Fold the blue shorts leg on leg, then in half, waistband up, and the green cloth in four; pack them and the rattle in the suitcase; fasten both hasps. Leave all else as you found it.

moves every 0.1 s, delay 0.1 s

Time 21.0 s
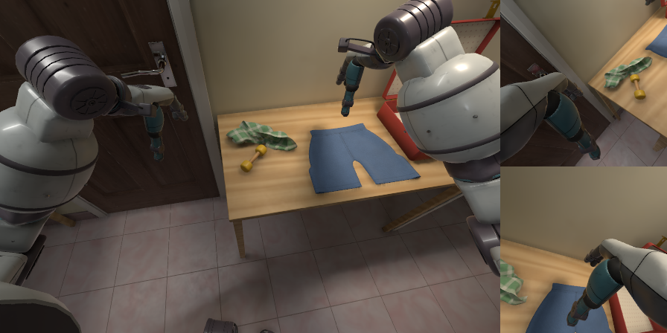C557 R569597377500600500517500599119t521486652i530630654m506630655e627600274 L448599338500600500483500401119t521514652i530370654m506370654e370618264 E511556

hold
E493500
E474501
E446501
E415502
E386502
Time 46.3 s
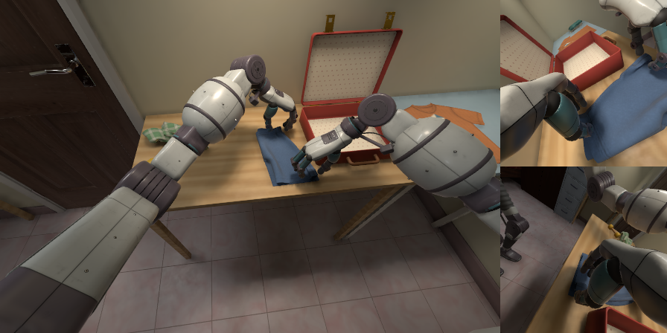C555 R551639345497600499401497488044t521526653i530590655m506591654e647601267 L527636397500600500402500479040t522471653i530411654m506410654e441607303 E494554

R504483501500502500500 L498488500500489500500t500493499i500504500m500502500
R504483500500502500500 L497493500500488500500t500499500i500501500m500501500
R505483501500504501500 L497496501501487500500t500503500m500501500
R507483501500507501500 L497498500501486500500e492506495
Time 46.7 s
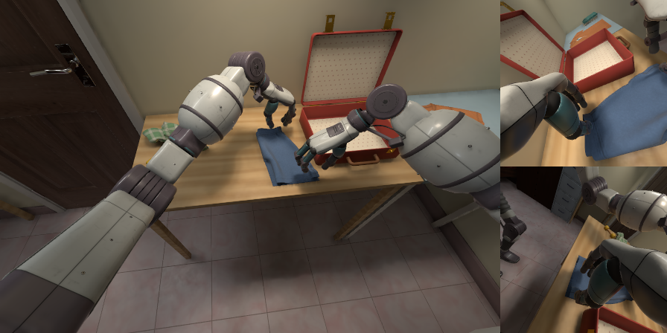C555 R553632345496600500400496492044t521526653i530590655m506591654e649598266 L526632397500600500408500462037t522469653i530412654m506411654e438609301 E494554

R510482502500509501500 L497498500500485500500
R511482502500509501500e513484492 L497497501500485500500
R513482502500509501500 L497498501500484500500
R514481503500509502500 L496498500501483500500
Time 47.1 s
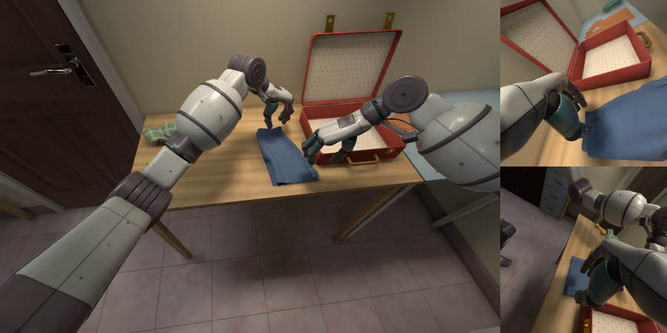C555 R558624346495600500400495506044t521526653i530590655m506591654e655592263 L525631397500600500419500441040t522472653i530412654m506412654e436612299 E494554

R515482504500510502500 L496499500501483500500
R516483504500510501500 L496498501500483501500
R517485504500510501500 L497499501500482501500
R516487504501510501500 L497500500500482501500
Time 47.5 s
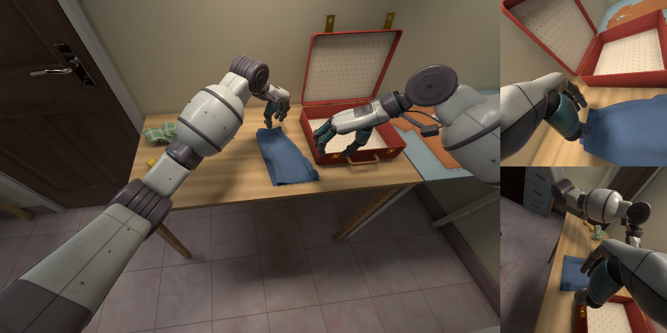C555 R565616348493600501402493521044t521526653i530590655m506591654e660585258 L523631397500600500437500422040t522472653i530412654m506412654e436616296 E494554

R515490504501510502500 L497500500501482500500
R514491503501510502500 L496498501501482500500
R513493503501510502500 L496500500500483501500
R513493503501509502500 L497500500500483501500
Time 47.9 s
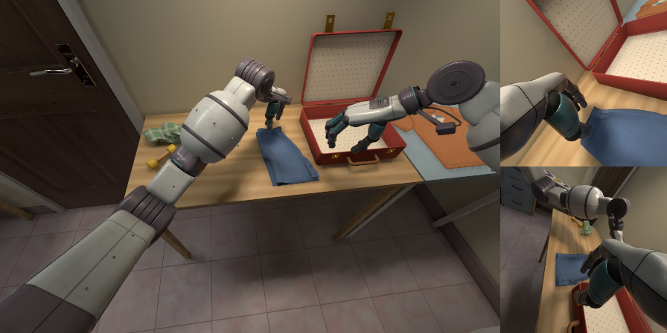C555 R570612350490599504407490535044t521526653i530590655m506591654e665578252 L521631398501600500461500408040t522472653i530412654m506412654e439619293 E494554

R512494503501509502500 L498500501500484501500
R511495503501509502500 L498500501500484501500
R511496503501508502500 L498502501499485501500
R510496502501508501500 L498504500499486501500
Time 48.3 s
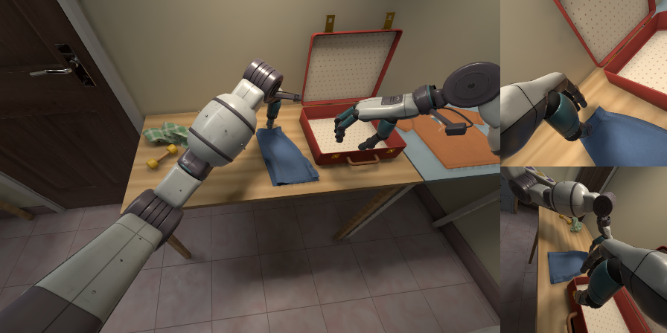C555 R575610352488599506413487547044t521526653i530590655m506591654e669571247 L520631398501600499484499401040t522472653i530412654m506412654e443621292 E494554

R509497503501507501500 L498505501498487501500
R508497503501507502500 L498505501498488501500e508499502
R507498502501506502500 L499505501498489501500
R506499501501505501500 L499505500499490501500
